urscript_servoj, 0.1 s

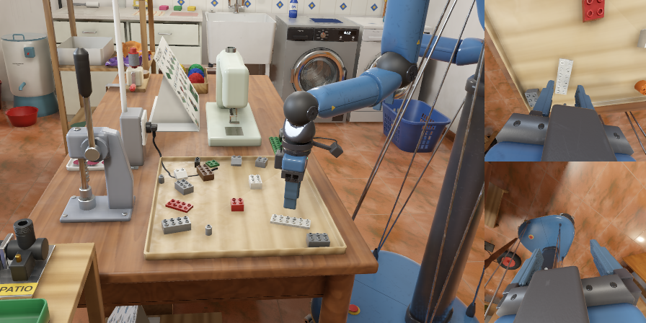R joints 2 -29 121 0 -91 -2, 252 -222 882, 0 0 -100, 0 -100 0, 94. L joints 76 -10 97 0 -88 -50, 149 499 833, 1 0 -100, 45 -90 1, 43. Torso joints 805. Base. Camera -331 1268 1353, 58 -69 -43, -76 -65 4
servoj([0.0382, -0.5128, 2.1051, 0.0005, -1.5922, -0.0381]) # right
rq_move(0) # right
servoj([1.3346, -0.1676, 1.6999, 0.0057, -1.5342, -0.8732]) # left
rq_move(138) # left
set_torso([0.805])
set_base([0.000, 0.000, 0.0000])

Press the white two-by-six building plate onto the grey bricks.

servoj([0.0383, -0.5120, 2.1042, 0.0002, -1.5923, -0.0383]) # right
servoj([1.3500, -0.1630, 1.6798, 0.0012, -1.5151, -0.8748]) # left
set_base([0.000, 0.000, 0.0002])
